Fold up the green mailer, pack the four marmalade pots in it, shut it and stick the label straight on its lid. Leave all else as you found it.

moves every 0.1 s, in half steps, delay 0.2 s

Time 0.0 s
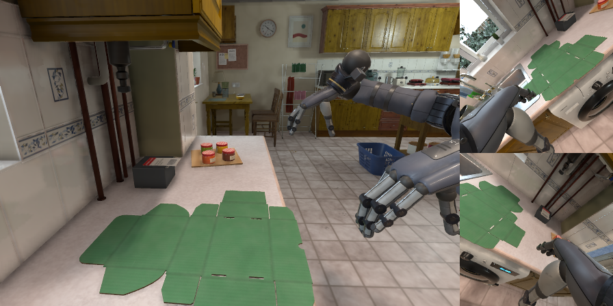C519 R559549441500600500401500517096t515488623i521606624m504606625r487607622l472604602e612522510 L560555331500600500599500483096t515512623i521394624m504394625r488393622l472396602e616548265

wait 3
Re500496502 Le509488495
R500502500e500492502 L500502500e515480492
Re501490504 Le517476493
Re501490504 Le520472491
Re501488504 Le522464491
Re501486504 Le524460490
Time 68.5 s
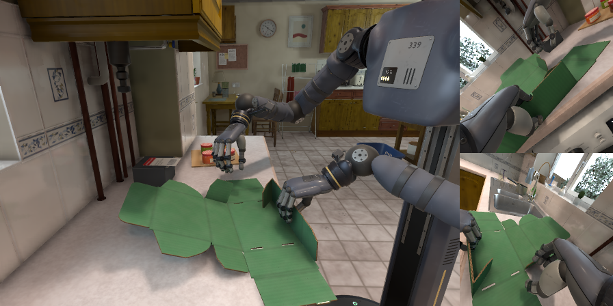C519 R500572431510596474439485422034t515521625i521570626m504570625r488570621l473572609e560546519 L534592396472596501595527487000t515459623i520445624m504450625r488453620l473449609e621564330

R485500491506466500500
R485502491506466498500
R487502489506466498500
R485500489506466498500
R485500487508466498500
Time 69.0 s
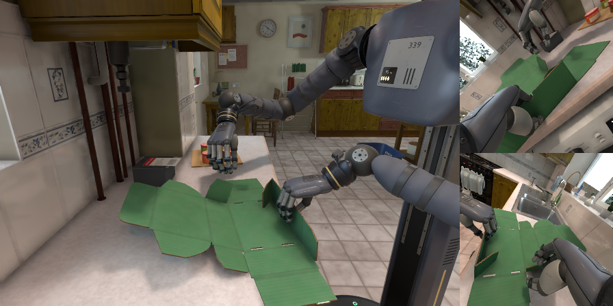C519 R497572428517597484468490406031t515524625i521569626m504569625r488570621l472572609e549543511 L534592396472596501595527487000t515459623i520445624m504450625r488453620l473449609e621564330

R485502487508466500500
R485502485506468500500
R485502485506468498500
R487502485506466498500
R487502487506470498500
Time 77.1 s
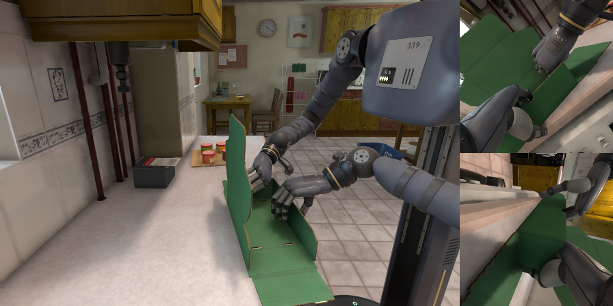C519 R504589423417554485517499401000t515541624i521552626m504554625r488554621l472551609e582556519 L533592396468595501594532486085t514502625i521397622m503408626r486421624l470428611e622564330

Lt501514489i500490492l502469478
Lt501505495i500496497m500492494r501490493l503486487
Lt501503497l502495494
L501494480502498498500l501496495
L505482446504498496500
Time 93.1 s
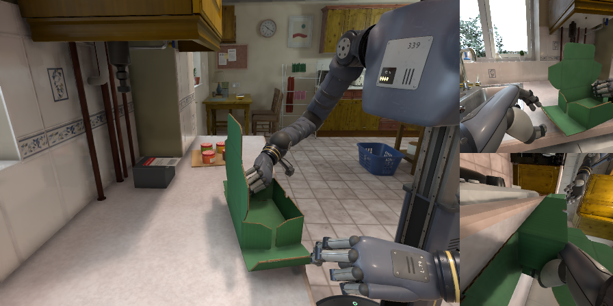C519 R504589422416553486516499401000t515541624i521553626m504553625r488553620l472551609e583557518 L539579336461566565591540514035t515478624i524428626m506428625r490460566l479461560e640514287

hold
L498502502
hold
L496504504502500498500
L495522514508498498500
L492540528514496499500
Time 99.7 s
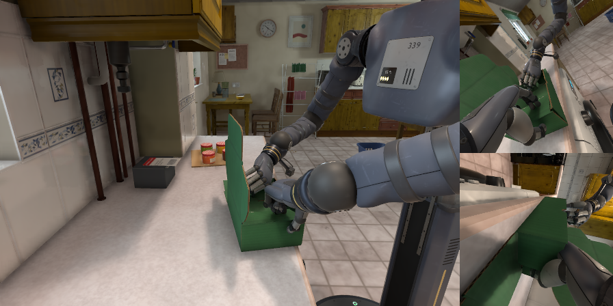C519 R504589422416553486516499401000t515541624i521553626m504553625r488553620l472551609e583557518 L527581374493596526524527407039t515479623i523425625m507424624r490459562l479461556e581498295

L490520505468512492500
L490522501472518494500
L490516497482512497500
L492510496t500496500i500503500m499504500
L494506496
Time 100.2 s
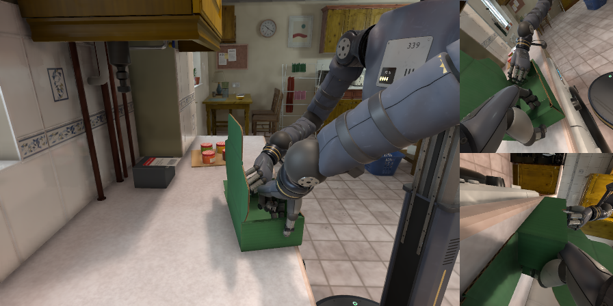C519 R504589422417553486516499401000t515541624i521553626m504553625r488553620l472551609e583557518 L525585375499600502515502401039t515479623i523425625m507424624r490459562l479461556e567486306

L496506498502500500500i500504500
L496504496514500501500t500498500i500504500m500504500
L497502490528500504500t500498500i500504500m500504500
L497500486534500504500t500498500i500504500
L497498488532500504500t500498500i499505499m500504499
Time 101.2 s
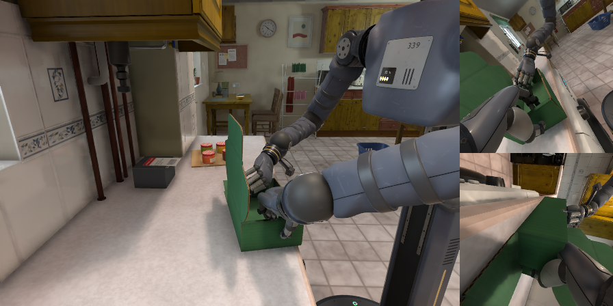C519 R504589422417553486516499401000t515541624i521553626m504553625r488553620l472551609e583557518 L524585373496595530514530406028t515472623i523429625m506428625r490459562l479461556e581505297

Lt500494498i499508498m500507498l500499499
Lt500494498i499508498m500508498r500500499
Lt500494499i499508499
Lt501494499i499508499m499507498r500500499l500500499
Lt501493499m499507498r500500499
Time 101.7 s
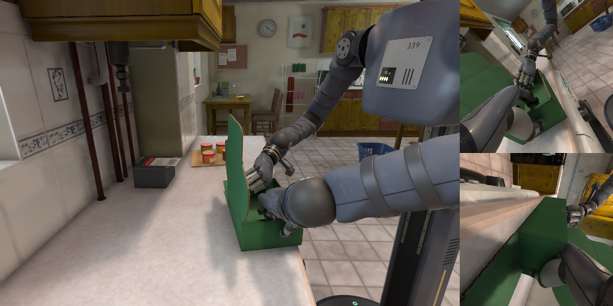C519 R504589422417553486516499401000t515541624i521553626m504553625r488553620l472551609e583557518 L524585373496595531513531406020t515467622i523432625m507432625r490459562l479460556e581506297

Lt501491498i499508498m499508498
Lt501490497i499509498m500508498r500500499
Lt501489496i499509497m500509497r500499499l501500499
L496498500502500500500t501488496i499510497m500509497
L498498500512500503500t501487495i499510497m500510496r500499499
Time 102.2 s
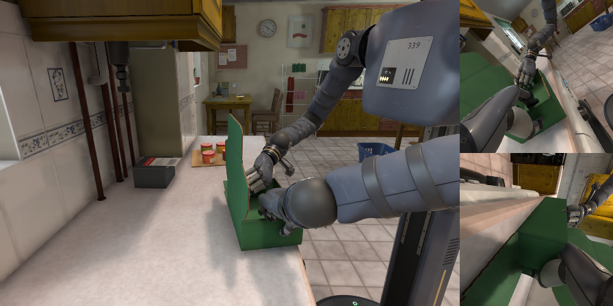C519 R504589422417553486516499401000t515541624i521553626m504553624r488553620l472551609e583557518 L524585373496595531513531406014t516464622i523435625m506435625r490459560l478460555e581505297

L498498496522500503500t501485495i499511497r500500499l500499499
L498500496524500501500t501484494m499511496
L498500496520500501500t501484494i499512496m499512495r500500499
Lt501483494i498513496r500499499l500500499
Li498514495m499514493
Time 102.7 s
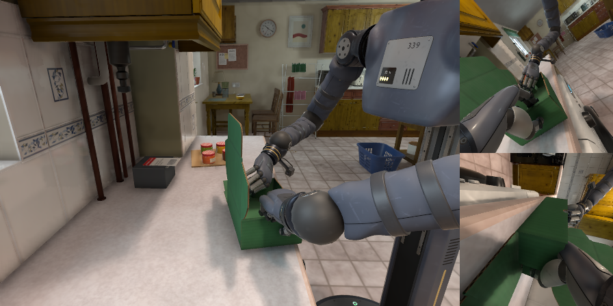C519 R504589422417553486516499401000t515541624i521553626m504553624r488553620l472551609e583557518 L524584373494590543513544411013t516463622i524435626m506435626r490458559l478459553e585512296

L496500500502500500500t502482493i498515495r500499499
hold
Lt502480492i498516494m499516492r500500499l500499499
hold
L498500502500500502500t502484494i498513496m500513495r500500499
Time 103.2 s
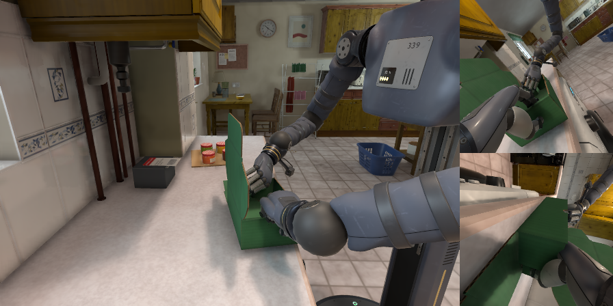C519 R504589422417553486516499401000t515541624i521553626m504553624r488553620l472551609e583557518 L524584373494589546512546412012t516463622i524435626m506435626r490457558l478458552e586513296

L498500506488500503500t500494498i499504499m500504498l500501500
L497500510474500502500t500501500i500499500m500499500r500500501l500501501
L497502512468498504500t500502500i500497500m500497500r500500501
L499506510467498508500
L500510508467498508500
L500512508468496506500t499499500i499505499m500504498r500502508l501502507
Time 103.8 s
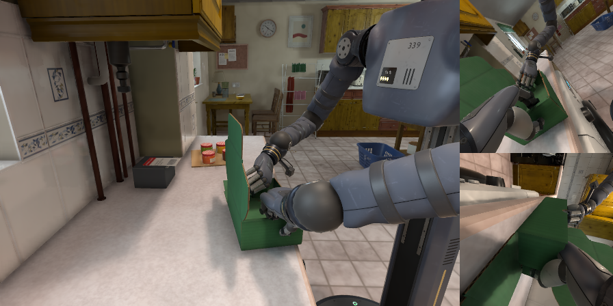C519 R504589422417553486516499401000t515541624i521553626m504553624r488553620l472551609e583557518 L524585373490596528512529405020t516468623i525433626m506433626r490457558l478459552e581503296

L500512508470496504500t500488497i498511497m500511496r500502506l501501505
L498512506476498505500t502476491i497516495m500515494r500501502l501500501
L498508502486498503500t503472488i498514495m499513495r500500497
L498508500498500500500m499511496
L498508498512502499500t504472488i499512496r500500497l500499498
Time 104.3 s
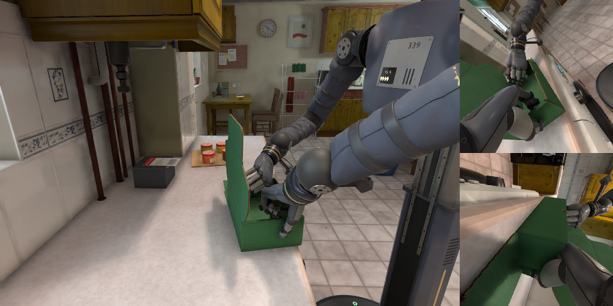C519 R504589422417553486516499401000t515541624i521553626m504553624r488553620l472551609e583557518 L524586374483599502513504401015t515467623i523437624m507437624r490459563l479460556e570487303

L498506494524504497500l500499498
L496506492530504496500r500500497l500499498
L496506492532504496500
L496504494530504494500i498514496r500499498l500499498
L496504496526502494500
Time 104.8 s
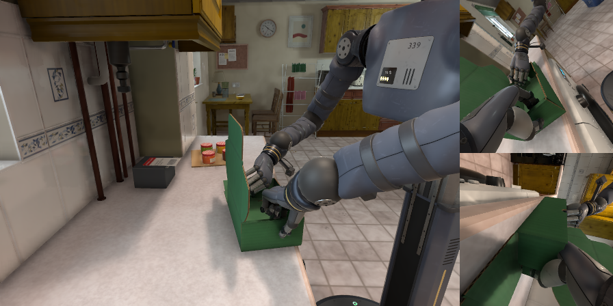C519 R504589422417553486516499401000t515541624i521553626m504553624r488553620l472551609e583557518 L524586373485597519512521403013t516465622i524436625m506436625r490459558l478459553e581503296

L498502498516502497500t503477490i497516494m500514493r499499499
L498502502
Lm499515493r499499499
hold
hold
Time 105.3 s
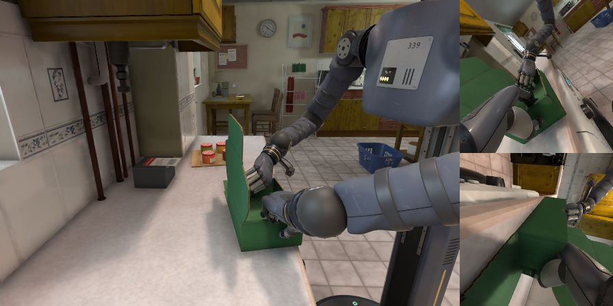C519 R504589422417553486516499401000t515541624i521553626m504553624r488553620l472551609e583557518 L524586373488594533510535407013t516463622i524435626m507435625r490458557l478458551e585510295

L496500502510500499500
L496500502518500497500
L496500502520500497500
L496500504516500497500
L496500504510500499500
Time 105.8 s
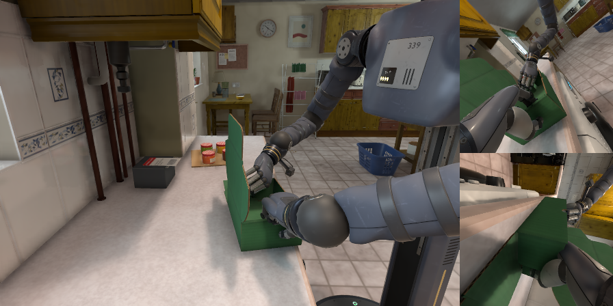C519 R504589422417553486516499401000t515541624i521553626m504553624r488553620l472551609e583557518 L525586372489590542511543410012t515462621i523435625m506435626r489458556l478458551e587514296

hold
hold
L498494508488500503500t503484494i499512496m500511495
L497490510474498506500t501495498i500504499m500504498
L497490512469498508500t500501500i500499500m500499500
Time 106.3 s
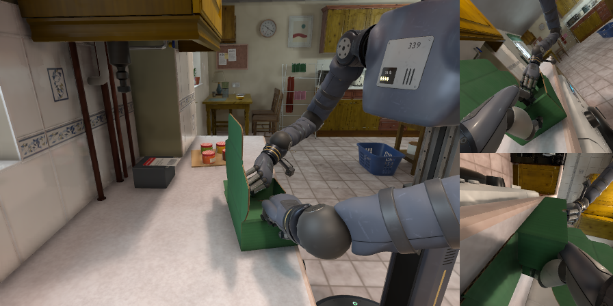C519 R504589422417553486516499401000t515541624i521553626m504553624r488553620l472551609e583557518 L525586372489591541510542410011t515462621i523436625m506436625r489458556l478458551e587513295

L499494512467498508500t500502500i499497500m500497500
L499498512466496506500
L497498512466494504500i500499500m500498500
L497498512464494500500t500498499
L497500510464494496500t500497499
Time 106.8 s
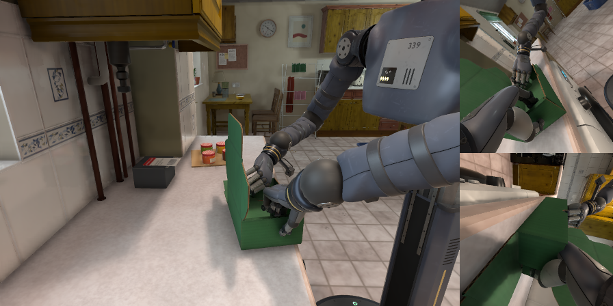C519 R504589422416553486516499401000t515541624i521553626m504553624r488553620l472551609e583557518 L525585374482598511512513402019t515468622i523433625m506433625r489458556l478458551e577495298

L496500506470494496500t500495499e429402584
L498500504476496497500e452438569
L500502504478498495500t500494498e471466544
L498502506478496497500t500506502i500504500m500505500r501502510l501503508e476478541
L496504508472494496500t501507502i500502500e473484544
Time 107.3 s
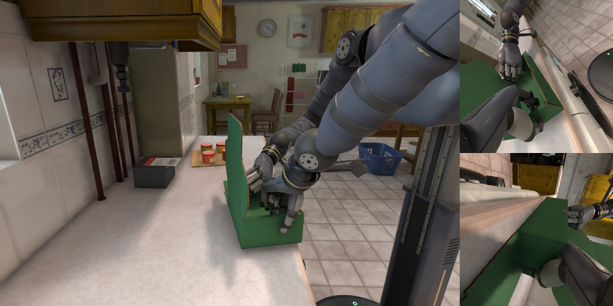C519 R504589422416553486516499401000t515541624i521553626m504553624r488552620l472551609e583557518 L525585374485598484516487402019t514467622i523434625m506433625r489458556l478458551e561474316

L494504506474494496500i500499500m500505500e480494533
L494500502486496499500t501494499i500503499m500503498r500500501
L496500498502500500500l500500499e507510484
L498502494518504501500i500504499r500500498l500500498e525530451
L498502492528504504500t500494499m500504499r500500498e542550428
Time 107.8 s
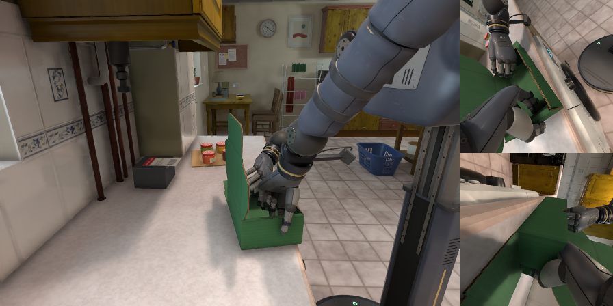C519 R504589422417553486516499401000t515541624i521553626m504553624r488553620l472551609e583557518 L524585375487595470518472406020t515470624i524436625m506436625r490460565l479461559e557472321

L498500494532506506500t500493499i499504499m500504499r500499498l500499498e559566415
L498500494532506504500t500493498i499505499r499499498
L498500494532506504500t500491498i499505499m500505498
L498500494532506506500t500490497i499506499m500506498r500500498l500500499
L498500494532506506500t501490497
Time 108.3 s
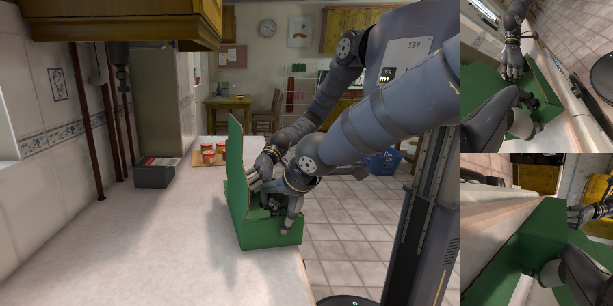C519 R504589422417553486516499401000t515541624i521553626m504553624r488553620l472551609e583557518 L525585374483599498514501401015t515468623i523438625m506438625r490459562l478460556e573491300

L498502494532506504500t501489497i499507498m500506498l501500499
L498502494532506504500t501488497i499508498m499508497r500500499l501500499
L496500496526504506500t501488496i499509497
L496500498t501487496i499510497m499510496r500499499l500500499
Lt501486496i499511496m500511495r500499499
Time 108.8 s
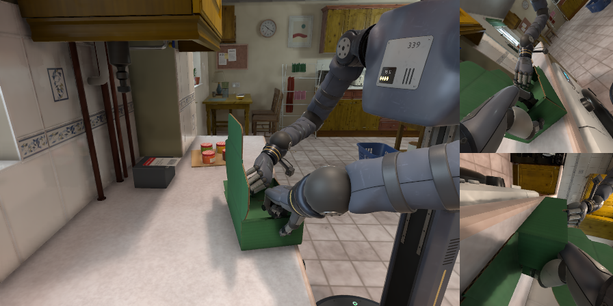C519 R504589422417553486516499401000t515541624i521553626m504553624r488553620l472551609e583557518 L525585373480594527509529405012t515465623i523437626m506438626r490459561l479460555e589512294

hold
Lt501485495i498513496m499512495r499500499l500499499
L498500502502502500500t501484494m499513494
Lt501483493i498513495r500500498l500499499
Lt501481493i498514495
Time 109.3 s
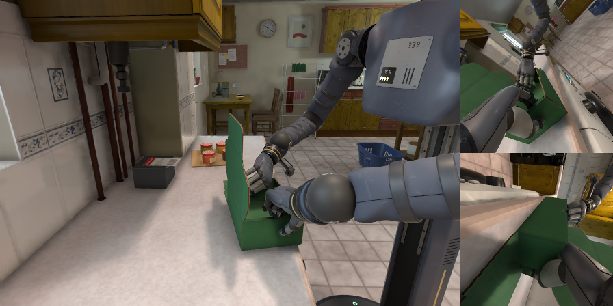C519 R504589422416553486516499401000t515541624i521553626m504553624r488553620l472551609e583557518 L525585373479594528508530405012t516465623i523438626m506439626r490458559l478459554e590512294

hold
Lt502479492i498514494m499514493r500499499l500500499
R498518504500500502500
R496512502500500498500 Lt502477491i498515494m499515492
R494506502500500494500 L496500500502500500500
R492500500500500492500 L496500500508502500500t502475490i498516494m499515492r500500499l501500499
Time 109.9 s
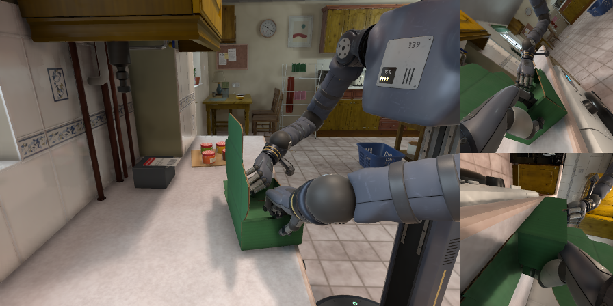C519 R504589422418555486516499401000t515541624i521553626m504553624r488553620l472551609e582557518 L525585373479594528508530405011t516465623i523438625m506439626r490457557l478459552e590512294

R490498497500500492500 L498502498514502501500
L500502498516502501500
R498502500 L500500498512502501500
hold
hold
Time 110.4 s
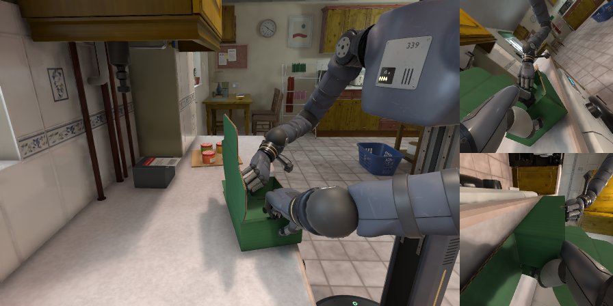C519 R503589422421559486516499401000t515541624i521553626m504553624r488553620l472551609e579556518 L524585373479591537507539408009t516463623i524439625m506439625r490458556l479459551e592517294

Li497517493m499516492r499499499l500499499
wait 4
L502498500
hold
hold
L502498504486498499500t501482493i497514495m499513494
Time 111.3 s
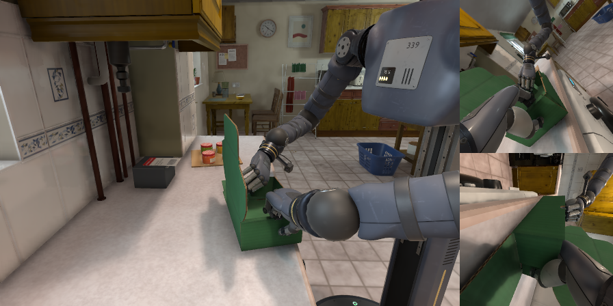C519 R503589422420559486516499401000t515541624i521553626m504553624r488553620l472551609e579555518 L524585373479590537507539408009t516463623i525439625m506440626r489457556l478458550e593517294

L502500508472494496500t500493498i499505499m500505498
L500500508466492500500t500501500i500499500m500499500
L499502510464494502500t500501500i501497500m500497500
L499504510466494502500t500501499i500496500m500497500
L500506508468492500500t499497500i499503500m500503499r501503510l501503509e423402541
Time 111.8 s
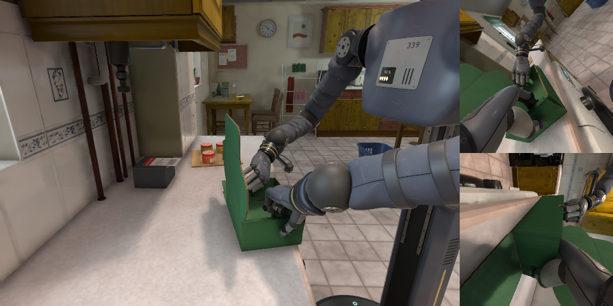C519 R503589422420559486516499401000t515541624i521553626m504553624r488553620l472551609e579556518 L525585374478597513511516402013t516466624i524438625m506439626r489457556l478458550e583503295

L500504506470492500500t501484495i498510497m500510496r501503508l501503507e427410554
L500502504474494500500t502473490i497516495m499515494r500501504l501501503
L500502502484496499500t503470487i497515494m499515493r500500497l501500498
hold
L502500498508502498500t504470486r500500497l500500498
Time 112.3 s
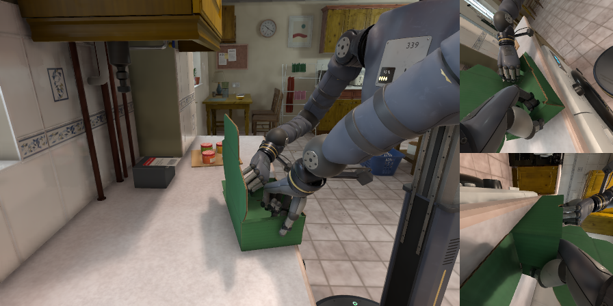C519 R503589422420559486516498401000t515541624i521553626m504553624r488553620l472551609e579556518 L525586374477597488516492402010t515466624i523440625m506441625r490459562l479460556e568484305

L500500496518504499500i499513495r500499497l500500498e523522477
L496500496524504501500l500499498
L498498496528506504500
L498498494530508504500t503474488r499499498l500499498
L498500494532508506500
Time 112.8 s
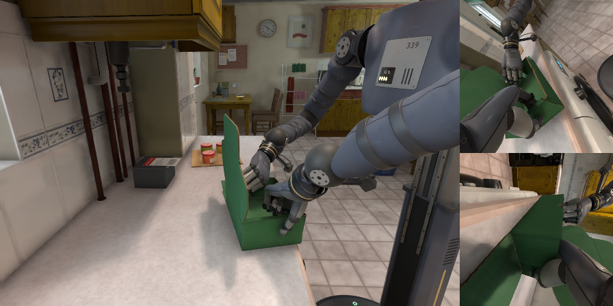C519 R503589422420559486516499401000t515541624i521553626m504553624r488553620l472551609e579555518 L525586374477597505513508401004t516461622i524443624m506443624r490459558l479460553e578496297

L498500494530506506500
L498498496522504503500t502477489r500499499l500499499
L498498498516504503500
Lt502479490i497513495m499514492
hold
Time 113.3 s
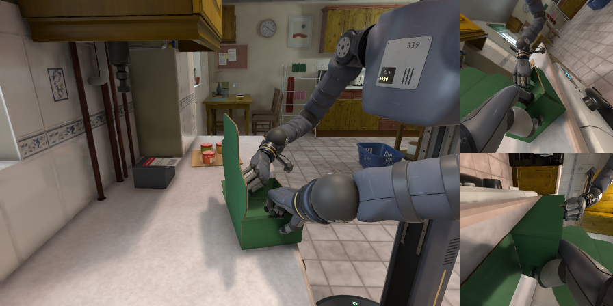C519 R503589422420559487516499401000t515541624i521553626m504553624r488552620l472551609e579555518 L525585373474593528507530405003t516459622i524441625m506441625r490458556l478458551e592514293

hold
L498498506491498487500
L496498508481494475500
L494498508483496475500
L494500506487498479500
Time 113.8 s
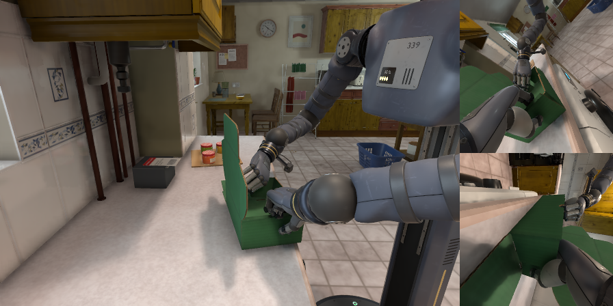C519 R503589422420559487516499401000t515541624i521553626m504552624r488552620l472551609e579556518 L525585373482596522511524404003t515460622i523441625m507442625r490457556l478458551e587510294

L496500504489498479500
L496500504487498481500
L496504508479500487500
L498508508473500490500
L496512504483500481500t503476489i499511495m499512494
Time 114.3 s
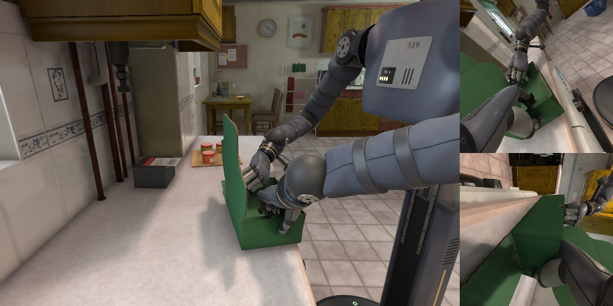C519 R503589422420559487516499401000t515541624i521553626m504553624r488553620l472551609e579556518 L524586374498600509515509401004t515461622i523443624m507443623r490457556l478458551e577502299

L492516502496500470500
L492522500502500468500i499510496m499510496
L494528498504498472500
L494532498501498476500
L494534496501498480500t504472487
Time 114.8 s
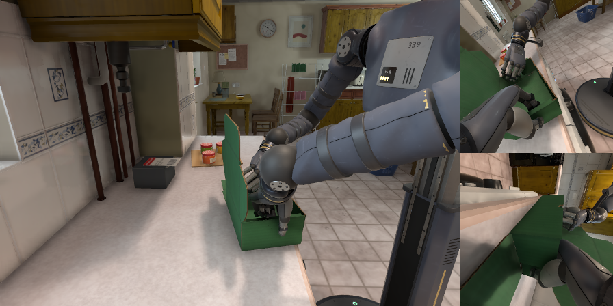C519 R503589422420559487516499401000t515541624i521553626m504553624r488553620l472551609e579555518 L524586375518598503515501401004t515465623i523445624m506446622r490457554l478458550e569502306

R498502498 L496536494501498484500i498508496
L496534492501496490500
L498528492500496504500
L502522494497496514500
L502520494499498510500
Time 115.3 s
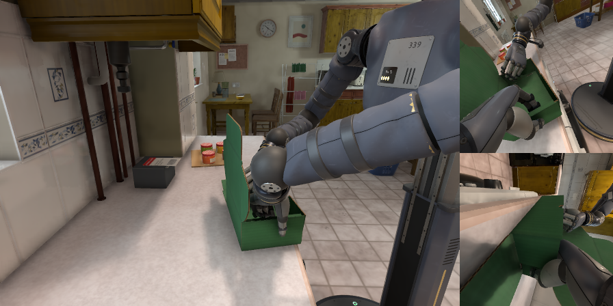C519 R503589422420559486516499401000t515541624i521553626m504553624r488553620l472551609e579555518 L524586375518598502514500401004t516465623i523446623m506447622r490457554l478458550e568502306

L500518496
L500518498
hold
hold
R498502498t502522490i499485494m501495498l500499500 L500514498t502479492i499506497m499507497
Rt500508497i500495498m500498499r500499500l500499500 L502512500500496498500t501493498i500502499m500502499
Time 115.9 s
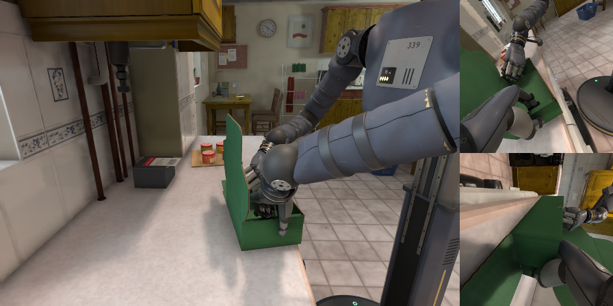C519 R503589422420559486516499401000t515541624i521553626m504553624r488553620l472551609e579555518 L524586374513599502514500401004t516464623i523445623m507445622r490457555l478458551e570501304

Rt500499500i500501500m500501500r500501500l500501500 L502512500t500501500i500499500m500499500
R500500502t500498500i500502500m500502500r500503500l500503500 Lt500502500i500498500m500498500
R503480510502500496500t500497500i500503500m500503500r500504500l500505500 Lt500502499i500496500m500497500
R507458518502500494500t500497500i500504500m500504500r500505500l500505500 Lt500503499i500495500m500496500
R513448521503500490500t500488500i500512499m500512500r500509500l500516500 L502514498498500494500t500504500i500494501m500493501r500501505l501502502
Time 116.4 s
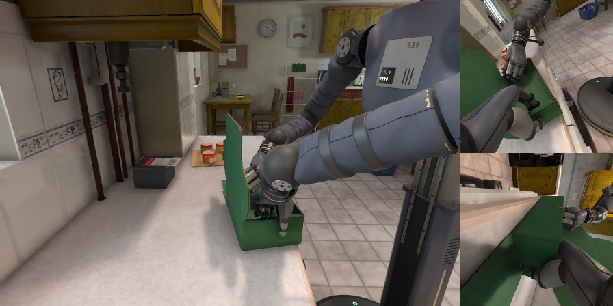C519 R504589422421559487516499401002t515538624i521556626m504555625r488554620l472552609e579555519 L524587375513599503516501401009t516467623i523444623m506444623r490457555l478458550e570501304

R519448517503500482500t500488500i500513499m500513500r500510501 L502520496501500490500t499505502i501494502m500493502r500504507l501502505
R525452512505500476500t500490500r499510501l500510500 L502526494t499503502m500494502r500501509l500501504
R528458508506500474500i500504500l500506500 L502530492i501497501r500502510l500501506
R518476503503500482500r500504501 L502532492r500501511
L502530492498500494500t500494500i500503501m500503501r499501513l501501504
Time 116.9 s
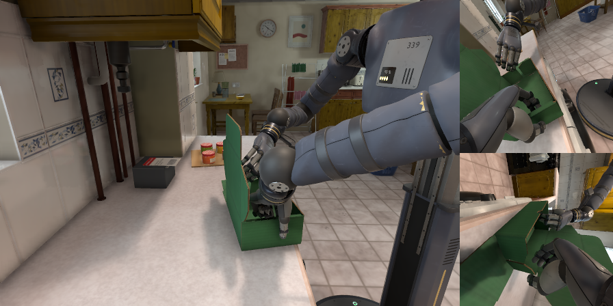C519 R510575427430571489516500401029t515526624i521569625m504569625r488567621l472569609e573547526 L524587375515599503516501401023t515473624i524435625m507435625r490459556l478460554e569502305

R494502498r500501500 L505526490498500494500m500504500r499500510
L505520490498500496500t500494500i500505500m500505500
L505518490498500496500t500501500i500507500m500505500
L504514492498500496500i500506499m500505500r500500507
Li500506500m500505500
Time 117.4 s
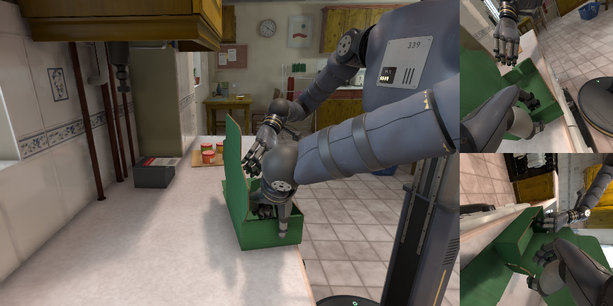C519 R512573428434575489516500401030t515524624i521569625m504569625r487570621l472572609e572547526 L524587375512599503516501401015t515469625i524439626m507439625r490460560l478461559e570501304

Li500506500m500505500
L504516496i500505500m500505500
Li499502500m500505500
L504516494t500493499i499504499m500502499r500499504
Lt501483495i498508496m499505496r500499502l500499498
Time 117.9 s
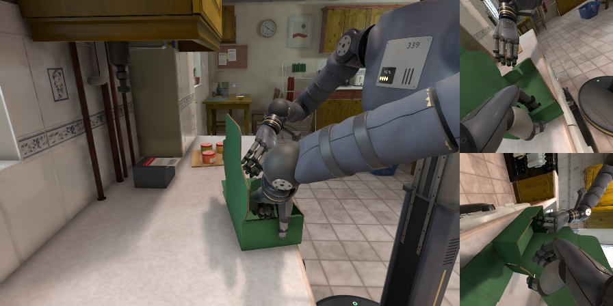C519 R511573428434575489516500401030t515524624i521569625m504569625r487570621l472572609e572547526 L524586375512599503516501401010t515471625i525446626m507446626r490460562l479461559e570500304

R496502498 Lt503474490i497513494m499510493r500499500l501500497
R494502496 Lt504469486i495516492m498513492r500499498l501499497
Lr500499498l501499497
Li497517492m500513493r500499498
Lt506470487i503518492r500499498l500500498
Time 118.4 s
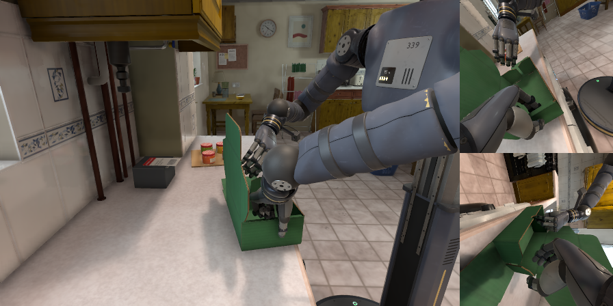C519 R511573427434575489516500401030t515524624i521569625m504569625r487570621l472572609e571547526 L524587375513599502516500401004t514466624i518448625m502448624r490458559l479461556e570501304

Li500517492r500499498l500500498
Rt500499501i500502501m500501501
Rt500491502i501511502m500506502r500495498l501499500 Lt504470487i497517493l500499498
Rt500479502i502523502m501518503r501479485l504486495
Rt500472500i502527500m502527502r502472468l507470480
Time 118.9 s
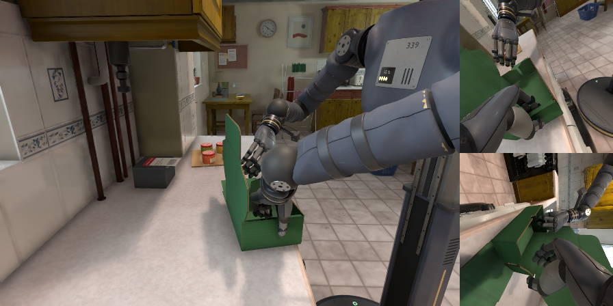C519 R511574427434575489516500401032t515524625i521571626m504570625r487570621l472572609e572547526 L524587375513599503516500401003t515467624i525448625m503448624r490457556l479460553e570501304

Rt500473497i502524497m502527499r503477454l506470462
Rm501520497r501492463l503484461 Lt503470487i497517491l500499499
Rt500491498i501507498r501499479
Rl500500490
Rr500500498l501500498
